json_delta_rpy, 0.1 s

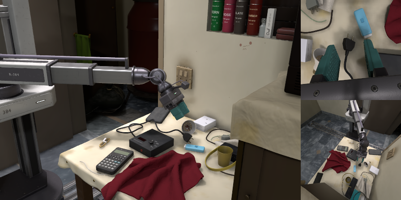R 743 428 794, 61 13 -78, 21 -98 0, 42. Camera 1408 -479 1306, -63 68 -37, 73 68 0

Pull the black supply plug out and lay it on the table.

{}
